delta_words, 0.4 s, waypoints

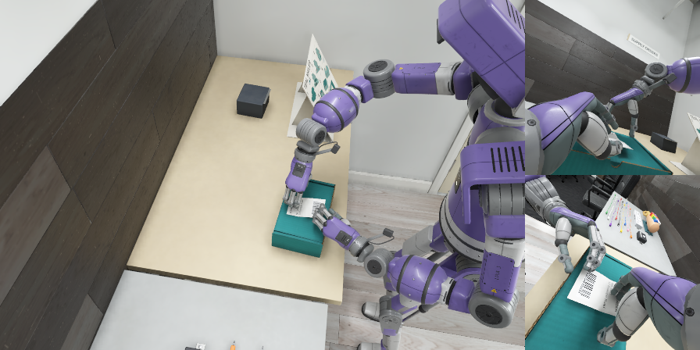R 138 1048 820, 7 98 16, -43 18 -89, 65, tips 15 7 125, 20 89 125, 4 86 125, -12 87 122. L 213 1036 750, -24 33 91, 85 52 4, 21, tips 15 -29 124, 22 -64 125, 4 -64 125, -12 -65 122. Base. Camera 1147, 1 76 65, 100 -1 0

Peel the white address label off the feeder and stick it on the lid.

R right 2 down 9 away 2 tipaway 1 tipright 1 open 7t500500500i501501500m499511501r500500500 L right 1 up 1 near 1 tipaway 0 close 1t500500500i500500500r500500500 B500500500
